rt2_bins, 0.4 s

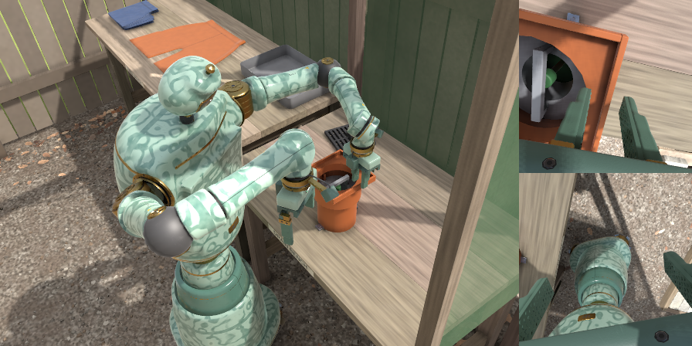R 442 -131 436, 0 0 -100, 0 -100 0, 110. L 464 258 223, -1 0 -100, 86 -50 -1, 30. Base. Camera 766 -787 1250, -40 63 -67, 89 45 -10

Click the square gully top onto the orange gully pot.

0 128 128 128 128 128 128 0 129 128 118 128 128 128 186 128 128 128
